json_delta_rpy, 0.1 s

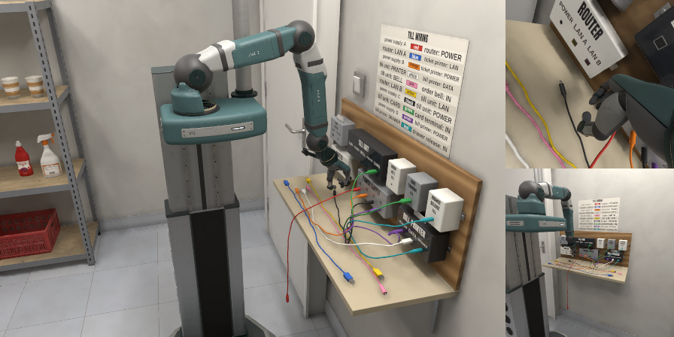R 1 504 935, 10 -4 -99, -22 97 -6, 10, tips 18 29 106, 17 65 108, 6 44 74. Base. Camera 1279 -109 1664, -89 20 -41, 23 97 -3

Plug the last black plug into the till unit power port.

{"arm": {"position": {"x": -2.5, "y": -0.1, "z": -1.8}, "rotation": {"roll": 0.5, "pitch": 2.3, "yaw": -3.0}}}
